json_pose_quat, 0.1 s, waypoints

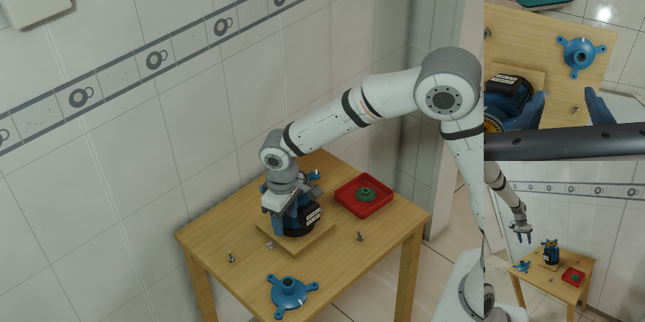R 530 79 219, 1 -1 -100, 3 100 -1, 54. Base. Camera 43 847 1210, 46 -60 -65, -85 -52 -11
{"arm": {"position": [0.530, 0.079, 0.219], "rotation": [0.005, 0.015, 1.000, -0.005], "gripper": 0.054}, "base": [0.000, 0.000, 0.000]}

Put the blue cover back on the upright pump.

{"arm": {"position": [0.521, 0.099, 0.198], "rotation": [0.000, -0.019, 1.000, 0.000]}}
